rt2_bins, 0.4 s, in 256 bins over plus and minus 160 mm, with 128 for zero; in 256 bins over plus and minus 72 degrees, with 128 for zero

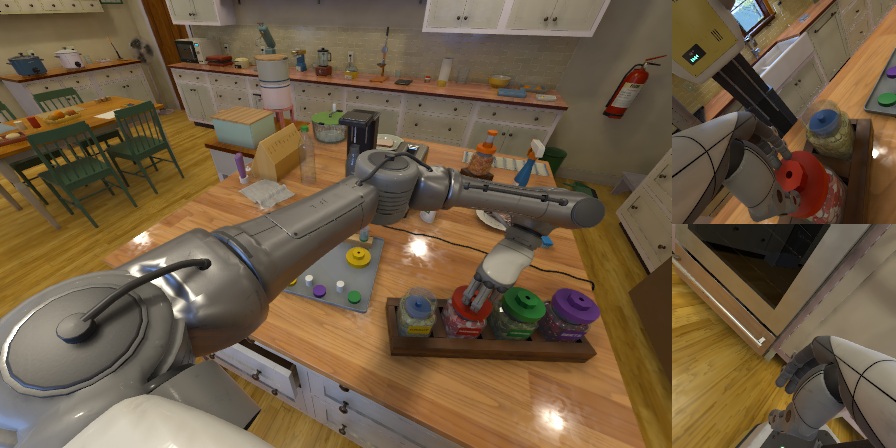R -20 -319 471, 0 1 -100, -93 -37 0, 30, tips 15 28 134, 25 74 135, 6 74 135, -11 74 131. L 598 -14 1089, -1 0 -100, 99 -17 -1, 39, tips 14 -22 134, 25 -79 135, 5 -75 135, -11 -47 61. Base. Head 35 40. Camera 125 46 1601, 62 44 -64, 57 -82 0

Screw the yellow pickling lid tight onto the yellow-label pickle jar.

0 128 128 128 128 128 128 182 128 128 128 128 128 128 128 128 128 128 128 128 144 160 157 128 128 163 142 128 128 129 128 129 128 129 126 129 128 129 134 128 128 128 128 128
